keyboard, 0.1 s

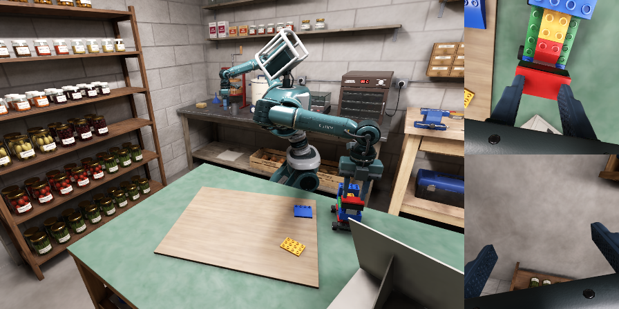R -55 379 1633, 0 100 0, -13 0 -99, 110. L 364 449 641, -2 100 1, 95 2 -31, 40. Base. Camera 597, -2 41 91, 100 5 0

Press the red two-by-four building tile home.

L> f1
